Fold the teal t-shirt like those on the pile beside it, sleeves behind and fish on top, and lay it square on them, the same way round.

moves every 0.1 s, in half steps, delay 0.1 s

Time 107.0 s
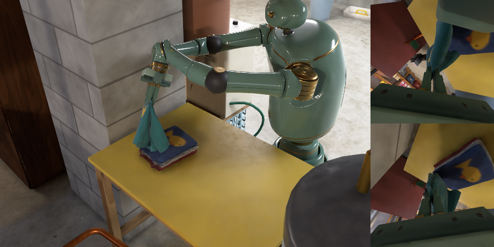C536 R453723604470580448593536501007e525691677 L459707577470580448593536501006e524671552

R498472499510498511500 L505486492511498509500
R499472497510498511500 L505486492511498509500
R499472497510498511500 L507486493510498511500
R499474497511498509500 L506486494510498511500
R499474497509500508500 L504486493509498508500
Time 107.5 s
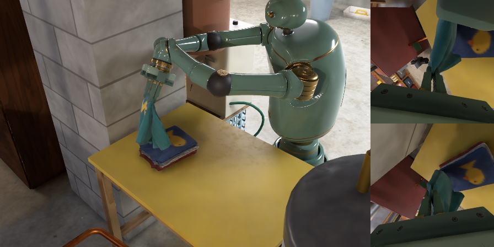C536 R452716603463581454589545507007e525686676 L460704575463581454589545507006e526670544

R499476497508500510500 L504486493509498508500
R499478497508498510500 L506486494509498508500
R499480497507498507500 L505488496507500507500
R501484498506498506500 L503492495506500506500
R500490500 L502496497
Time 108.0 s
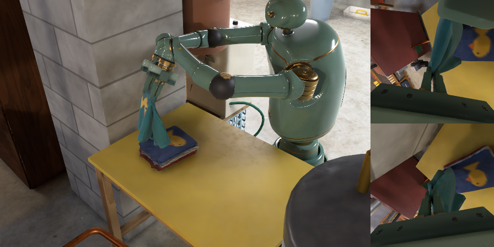C536 R452711602458581459586550511007e525682675 L461701573458581460586550511006e527670539

hold
hold
hold
L502498501499500502500
hold
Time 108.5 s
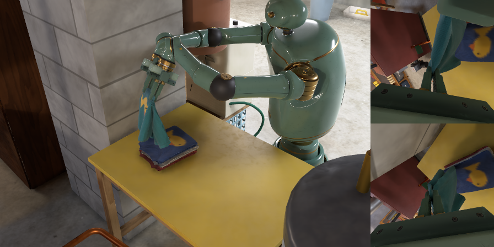C536 R451711602458581459585551511007e525682675 L461701573457581460586551511006e527670538

hold
hold
hold
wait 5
B501500505
B503500520
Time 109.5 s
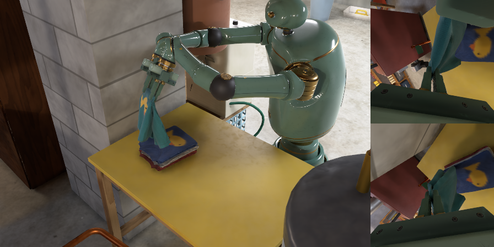C536 R451711602458581459585551512007e525682674 L461701573457581460585551512006e528670538

B505500538
R502500497502500501500 B507501552
B508501560
B508500560
B506500552
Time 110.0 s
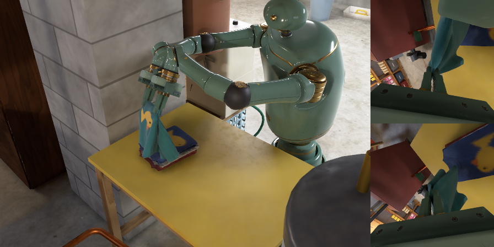C536 R455711569466581452582551528007e513682654 L470701542466581453582551527006e541670521

B505501538
R502496501 B503501519
hold
hold
hold
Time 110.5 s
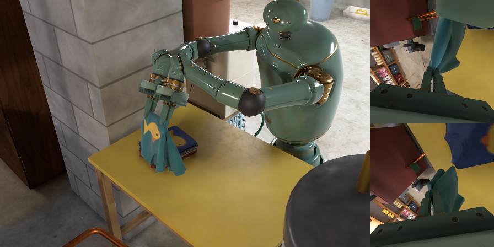C536 R458711557469581450580551533007e510681646 L474701531469581450580551533006e547670515

hold
hold
hold
hold
hold
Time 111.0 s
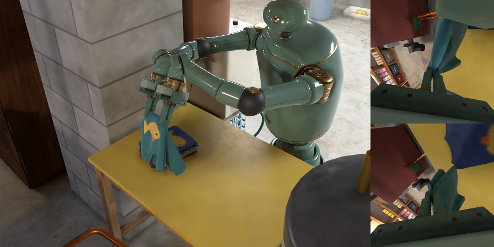C536 R458711557469581450580551533007e510682646 L474701531469581450580551533006e547670515

hold
hold
hold
R494498506501500503500 L494500506501500503500
R485500509499500504500 L485502509499502504500
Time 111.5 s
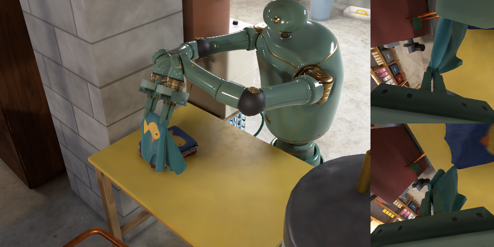C536 R457711557469581450579551533007e510682646 L474701531468581450579551533006e547670515

R478500512500502507500 L478504512500502507500
R475500512500502507500 L475506512500502507500
R473500516502502508500 L474506514502502508500
R472500517501502510500 L471506515501502510500
R469500518501502510500 L467506517500502512500
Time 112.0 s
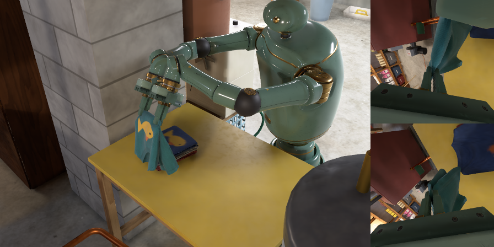C536 R450711561462579451576556532007e510682647 L467703535462579451577556531006e544673519

R466500519501504510500 L465506517500502512500
R464500519500504512500 L465506517501504510500
R462502521500504512500 L465508517501504510500
R464500519500502512500 L464508519500504512500
R465500520501502510500 L464506519501504513500
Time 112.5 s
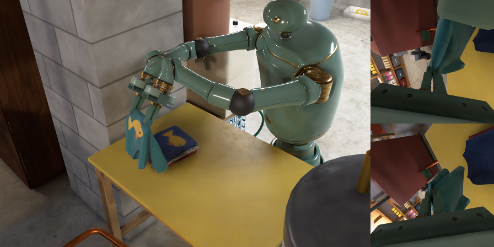C536 R440712566454575452571563530007e509683649 L457706539454575452572563530006e541677525

R465500520501502510500 L466506519501502513500
R466500519500504512500 L466506519500502512500
R467500517501504510500 L467506517500504512500
R469502518501502510500 L468506515501504510500
R472500513501502510500 L471504515501502510500
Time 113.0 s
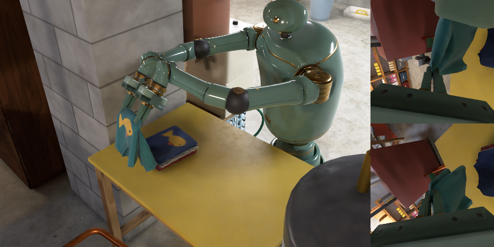C536 R431712571446571454566569529007e509684649 L447708543446571454567569528006e538679532

R474500514502502508500 L474504514499502509500
R480498513500502507500 L480504513500502507500
R482498512498502506500 L483502508500502507500
R490498508499502504500 L491500506
L498498503
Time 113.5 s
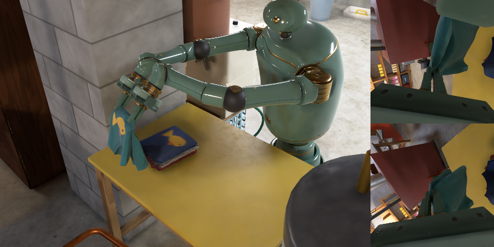C536 R425713574442568455563572527007e510684648 L442709546442568455563572527006e537680536

hold
R500498500
hold
hold
hold
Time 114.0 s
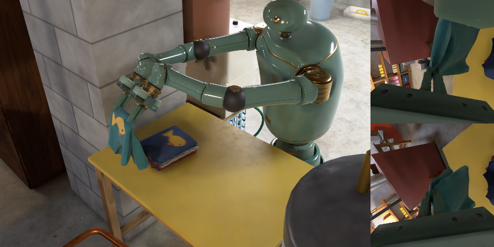C536 R425713574441568455563573527007e510684648 L442709546442568455563573527006e537680536

hold
hold
R501496498
hold
hold
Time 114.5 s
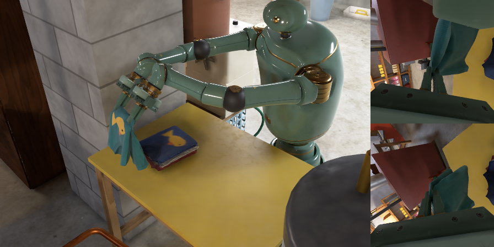C536 R425713573441568455563573527007e510684647 L442709546442568455563573527006e537680536

hold
hold
hold
hold
hold
